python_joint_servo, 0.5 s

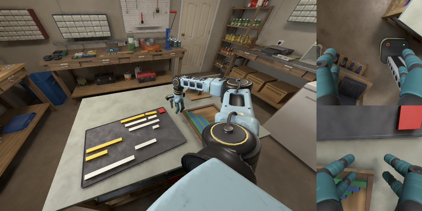R joints 69 86 -85 79 93 -78 18, 390 -564 80, -7 4 -100, 90 -43 -8, 50, tips 19 -33 131, 19 34 131, -19 33 131, -19 -33 131. L joints 71 82 -47 108 -85 114 -64, 393 410 303, 0 0 -100, 0 -100 0, 112, tips 19 66 131, 19 -66 131, -19 -66 131, -19 66 131. Torso joints 729. Base. Head -47 42. Camera 109 -62 616, 50 -55 -67, -73 -68 0
right.servo_j([1.211, 1.496, -1.487, 1.378, 1.626, -1.365, 0.316])
right.gripper.move(0.050)
right.move_thumb(0.019, -0.033, 0.131)
right.move_index(0.019, 0.034, 0.131)
right.move_middle(-0.019, 0.033, 0.131)
right.move_ring(-0.019, -0.033, 0.131)
left.servo_j([1.239, 1.438, -0.813, 1.881, -1.476, 1.992, -1.124])
left.gripper.move(0.112)
left.move_thumb(0.019, 0.066, 0.131)
left.move_index(0.019, -0.066, 0.131)
left.move_middle(-0.019, -0.066, 0.131)
left.move_ring(-0.019, 0.066, 0.131)
torso.move(0.729)
base.move(0.000, 0.000, 0.000)
head.move(-0.825, 0.733)

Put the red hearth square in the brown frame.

right.servo_j([1.283, 1.147, -1.538, 1.078, 1.581, -1.317, 0.341])
right.gripper.move(0.051)
right.move_middle(-0.019, 0.034, 0.131)
right.move_ring(-0.019, -0.034, 0.131)
left.servo_j([1.243, 1.438, -0.809, 1.882, -1.473, 1.998, -1.122])
torso.move(0.728)
